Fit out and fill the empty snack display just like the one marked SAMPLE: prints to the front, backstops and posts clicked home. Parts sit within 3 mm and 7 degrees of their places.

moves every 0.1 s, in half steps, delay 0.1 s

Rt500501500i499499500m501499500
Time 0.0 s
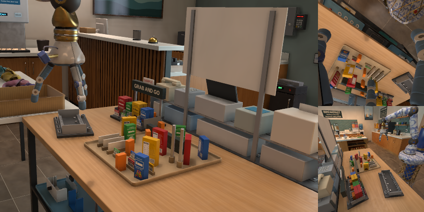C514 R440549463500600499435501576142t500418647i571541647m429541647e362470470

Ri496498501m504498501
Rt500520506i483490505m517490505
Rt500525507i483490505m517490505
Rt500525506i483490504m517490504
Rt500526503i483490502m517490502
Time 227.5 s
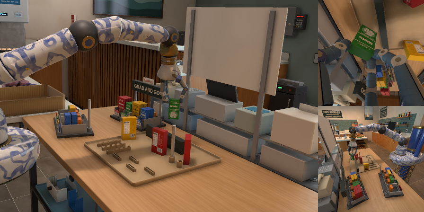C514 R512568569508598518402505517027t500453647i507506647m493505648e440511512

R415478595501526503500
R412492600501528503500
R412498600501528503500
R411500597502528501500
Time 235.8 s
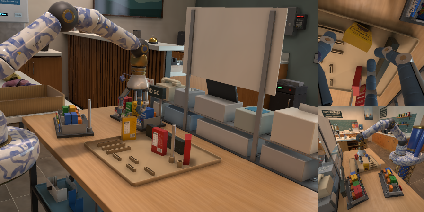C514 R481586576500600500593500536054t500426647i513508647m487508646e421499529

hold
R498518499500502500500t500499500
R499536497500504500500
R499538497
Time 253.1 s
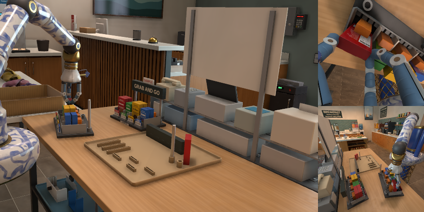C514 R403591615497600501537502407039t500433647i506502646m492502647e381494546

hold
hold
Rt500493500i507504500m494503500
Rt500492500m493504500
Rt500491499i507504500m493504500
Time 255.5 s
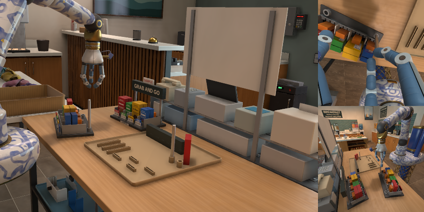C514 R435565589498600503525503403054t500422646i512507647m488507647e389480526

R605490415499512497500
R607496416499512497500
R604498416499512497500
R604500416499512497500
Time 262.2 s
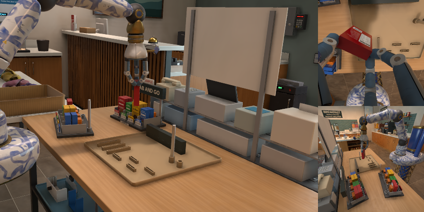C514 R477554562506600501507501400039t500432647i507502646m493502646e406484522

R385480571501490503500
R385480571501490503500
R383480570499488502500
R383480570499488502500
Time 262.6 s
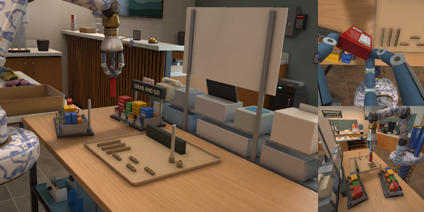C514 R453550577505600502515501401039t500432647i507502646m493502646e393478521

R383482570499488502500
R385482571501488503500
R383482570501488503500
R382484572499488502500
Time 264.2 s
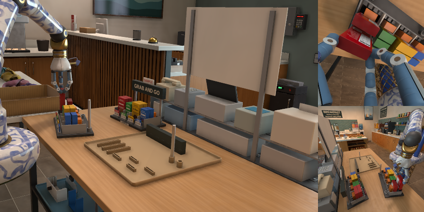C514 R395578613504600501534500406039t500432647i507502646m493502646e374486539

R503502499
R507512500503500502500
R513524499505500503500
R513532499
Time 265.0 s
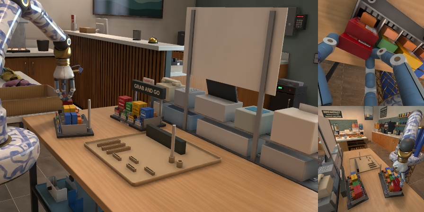C514 R398587613502600504534503406039t500432647i507502646m493502646e376489541

R500520500
R500512500
hold
hold
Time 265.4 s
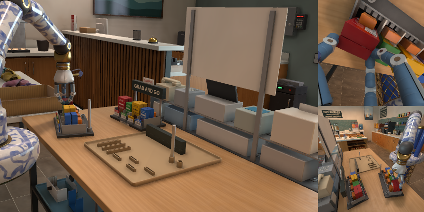C514 R398591613502600504534503406039t500432647i507502646m493502646e376490543

hold
Rt500494500i507504500m493504500
hold
Rt500494500i507504500m493504500
Rt500493499i505503500m495503500
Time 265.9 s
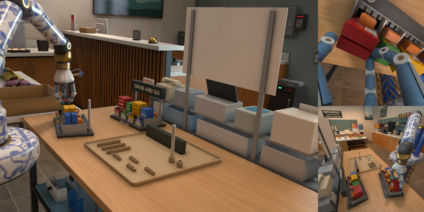C514 R398591613502600504534503406049t500427647i512505646m488505646e376490543

R500500500t500493499i501501500m500501500
Rt500495499i499500501m501500501
Rt500499500i498500501m502500501
Rt500501500
hold
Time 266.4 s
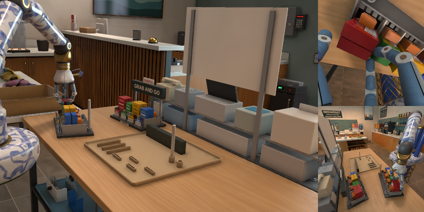C514 R398591613502600504534503406056t500420646i513506647m487506647e376490543

Rt500501500
Ri499501500
hold
R500494500
R504472498
R511448491
R542440468500498500500
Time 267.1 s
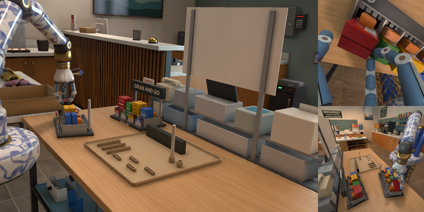C514 R398589613502600504534503406055t500422646i512507647m488506647e376489542

R572442445
R591456432497498501500
R597468426497498501500
R599480423
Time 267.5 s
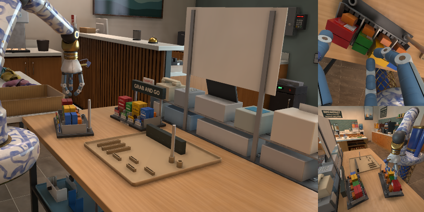C514 R408578605502600504535503407055t500422646i512507647m488506647e380482533

R602484420497498501500
R603488421
R601492424497498501500
R601494424
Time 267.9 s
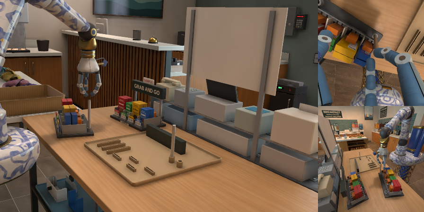C514 R432574586502600503537502407055t500422646i512507647m488506647e388479525

R602496422500498500500
R603498421498498499500
R602500420498498499500
R599500423497498501500
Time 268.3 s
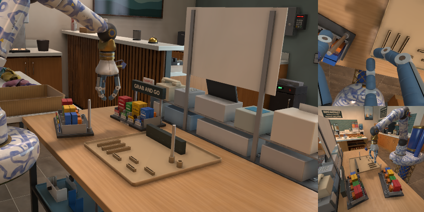C514 R454573570501600503538502408055t500422646i512507647m488506647e396479521

R602500422497498501500
R602500422498498499500
R602500420500498500500
R601502421500496500500
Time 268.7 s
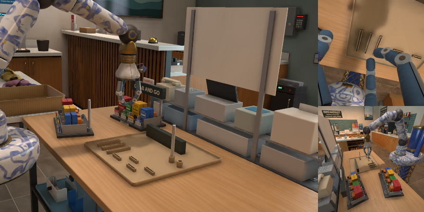C514 R475573553500600501540501408055t500422646i512507647m488506647e407483519

R601502421
R599502423498498499500
R598502424498498499500
R597506426
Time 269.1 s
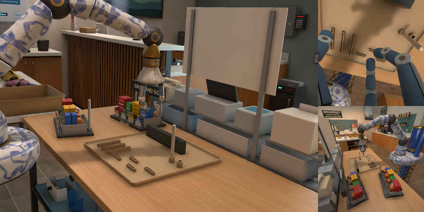C514 R494573538500600501541501409055t500422646i512507647m488506647e421490515

R589508430499498497500
R565514448
R538518470
R517514490
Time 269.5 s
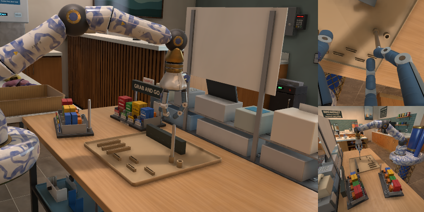C514 R514575522500600500543500410055t500422646i512507647m488506647e435502510

hold
hold
R500498500
Rt500511501i507503500m494504500
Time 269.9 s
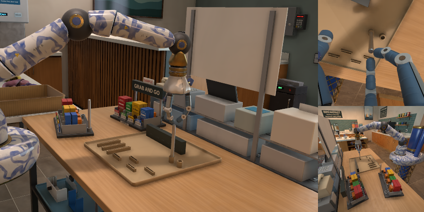C514 R516577521500600500543500410055t500422646i512507647m488506647e437504509

Rt500526504
Rt500529504i506503500
Rt500529501
Rt500527498
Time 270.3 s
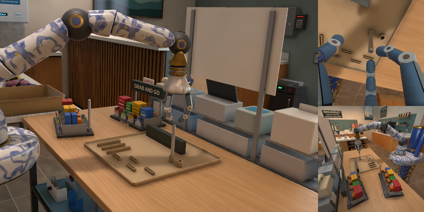C514 R517576521501600500543500410051t500439649i517509646m483509647e437504509

Rt500525497
Rt500519497
hold
hold
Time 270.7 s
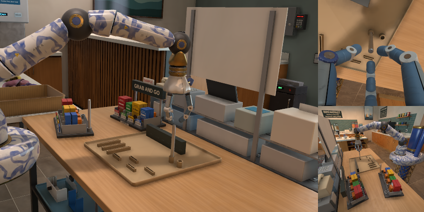C514 R517576521501600500543500410029t500475648i518510647m482510647e437504509

hold
R497522498
R497544498
R497544498
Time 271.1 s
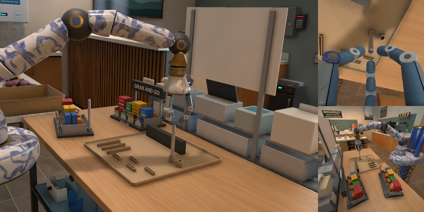C514 R517577521501600500543500410026t500479647i518510647m482510647e437504509

R498532499
R498516499
R500506500
hold
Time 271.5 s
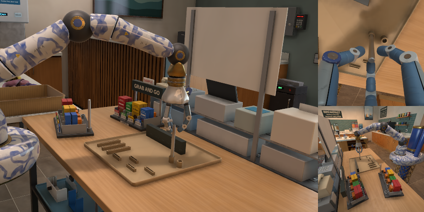C514 R516585521500600500543500410026t500479647i518510647m482510647e438505510

hold
Rt500505500i496498500m505498500
hold
Rt500505500i495498500m505497500
Rt500505500i495497500m505497500
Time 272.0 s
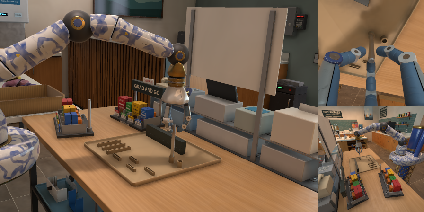C514 R516585521501600500543500410022t500481647i517510647m484509647e438505510

Rt500505500i495497500m505497500
Rt500505500i495497500m505497500
Rt500505500i495497500m505497500
Rt500505497i493496496m507496496
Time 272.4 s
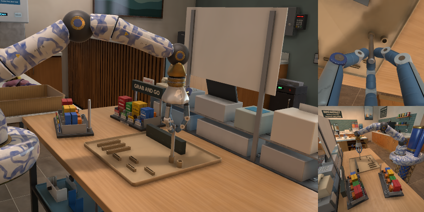C514 R516585521501600500543500410010t500487647i512507647m489506647e438505510

Rt500514491i481489486m519489486
Rt500523484i471483475m529483475
Rt500525483i469482473m531483473
Rt500524484i470483474m530483474
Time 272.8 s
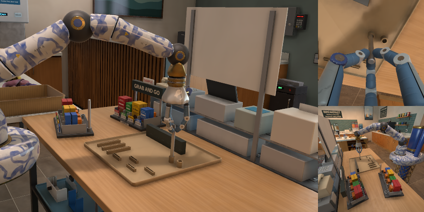C514 R516585521501600500543500410006t500489646i510506646m491505646e438505510

Rt500519489i475486482m524487482
Rt500516491i478487484m522488484
hold
R500484500
R500458500
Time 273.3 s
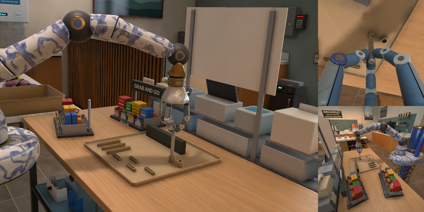C514 R516585521501600500543500410006t500489646i510506646m491505646e438505510

R483446517499494502500
R452452552499482502500
R427466581500474500500
R415478592500472500500t500518489i476486482m523487482
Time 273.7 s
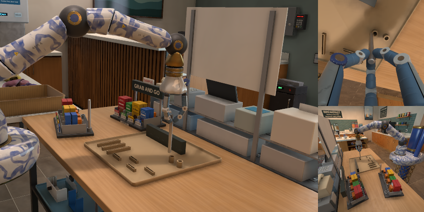C514 R514577523500600500545500411006t500489646i510506646m491505646e433500511

R414486593499472502500t500521487i474484479m526486479
R414490596499470502500t500523485i471483476m529484476
R411492597501470503500t500524485i470482475m530484475
R412494595501470503500
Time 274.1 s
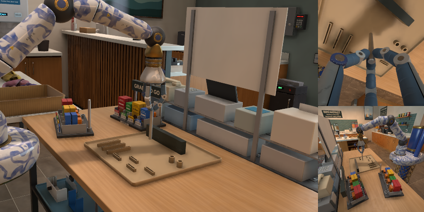C514 R494573545501600499565499424005t500489646i510506646m492505646e420491518

R412496595501470503500
R412498595499470502500t500520488i474485480m526486480
R412498595500470500500
R412500595502470501500
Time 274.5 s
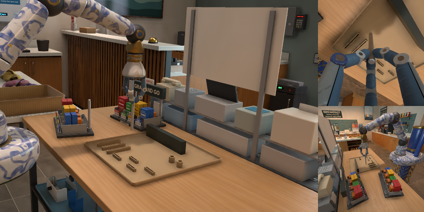C514 R475572565500600499580500441005t500490646i510506646m492505646e411487523

R411500597501470503500i473484479
R414500593499472502500
R412500595500470500500
R410500596502470501500
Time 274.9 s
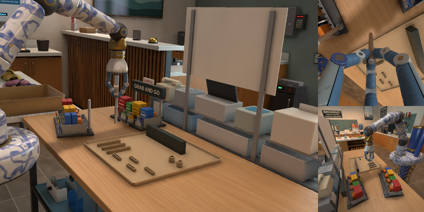C514 R459572583500600499590500457006t500489646i510506646m492505646e404488530

R414500593502470501500
R412502595500470500500t500521487i472484478m527485478
R412502595500470500500
R411502594502470501500
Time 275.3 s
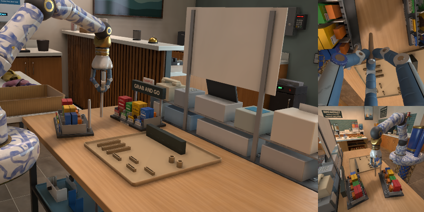C514 R438572606500600499598500481005t500490646i510506646m492505646e398492539

R414502593502470501500t500522486i471483476m528485477
R415504592500472500500t500523485i470482474m530484475
R432512574500478500500
R457522545502484501500
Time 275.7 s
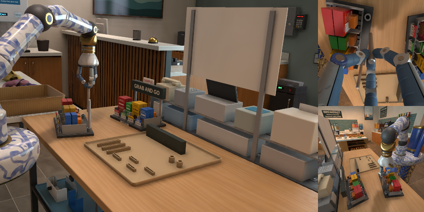C514 R422573623500600498600500500005t500490646i510506646m492505646e393504551

R479520520
R494508508
R499502502
hold
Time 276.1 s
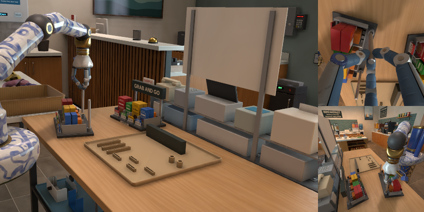C514 R414576632500600498600500509005t500490646i510506646m492505646e391510556

hold
R501500498
R501506498501500498500
R501508496
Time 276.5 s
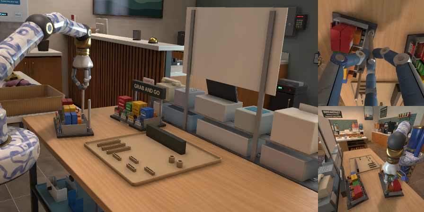C514 R414576632500600499600500509005t500490646i510506646m492505646e391510555

R501508496504500498500
R502508497
R501508498
R500508500
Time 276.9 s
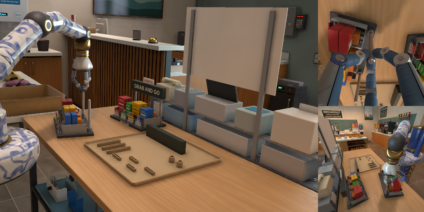C514 R414578631501600500600499509005t500490646i510506646m492505646e391507554

R500506500
R500506500
R501510498
R499512497
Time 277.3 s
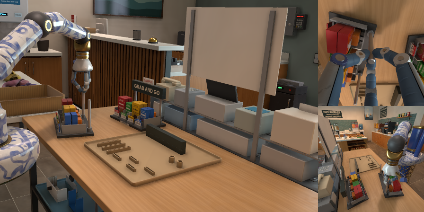C514 R414580631501600501600499509005t500490646i510506646m492505646e391508554

R500510500
R500510500
R500510500
R498508499
